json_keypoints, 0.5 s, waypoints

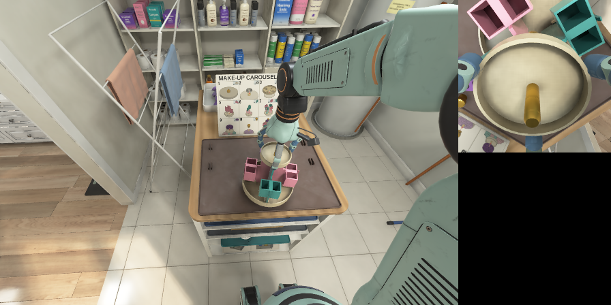R 418 33 1081, -1 0 -100, -24 97 0, 93, tips 0 -57 147, 47 26 147, -46 26 147. Base. Camera 49 205 1533, 64 -4 -77, -6 -100 0
{"arm": {"points": [418.6, 32.6, 1200.7, 431.4, -22.0, 1080.5, 404.6, 88.1, 1081.0], "thumb": [0.0, -57.0, 146.8], "index": [47.0, 26.5, 146.5], "middle": [-46.3, 25.8, 146.8]}, "base": [0.0, 0.0, 0.000]}

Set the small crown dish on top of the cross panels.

{"arm": {"points": [420.8, 30.5, 1195.0, 431.3, -16.7, 1074.7, 407.1, 78.7, 1075.4], "thumb": [0.0, -43.0, 146.1], "index": [25.8, 14.8, 143.6], "middle": [-26.0, 15.3, 144.0]}, "base": [-0.1, 0.0, 0.000]}
